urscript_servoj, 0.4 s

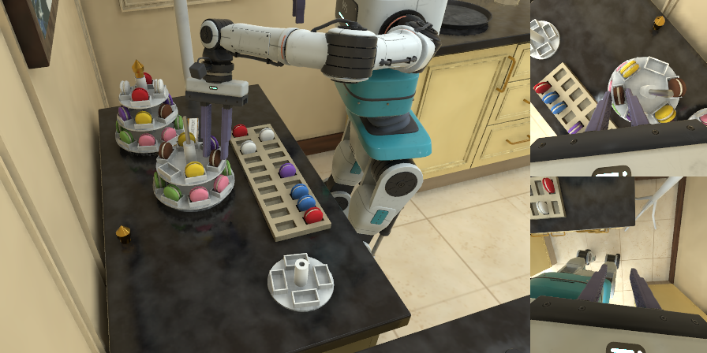R joints 134 52 -88 134 -45 97 -95, 240 -179 249, 0 0 -100, 0 -100 0, 50. L joints 114 46 -114 97 -90 91 118, 508 322 121, 10 29 -95, 94 -34 0, 31. Torso joints 391. Base. Camera 472 1120 707, -7 -76 -64, -99 10 -1
servoj([2.3330, 0.9110, -1.5396, 2.3333, -0.7914, 1.6864, -1.6627]) # right
rq_move(155) # right
servoj([1.9929, 0.7968, -1.9866, 1.6923, -1.5724, 1.5847, 2.0581]) # left
rq_move(193) # left
set_torso([0.391])
set_base([0.000, 0.000, 0.0000])

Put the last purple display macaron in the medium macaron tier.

servoj([2.3326, 0.9107, -1.5399, 2.3322, -0.7918, 1.6868, -1.6635]) # right
servoj([2.0919, 0.9135, -1.9523, 1.8534, -1.5031, 1.6135, 1.8956]) # left
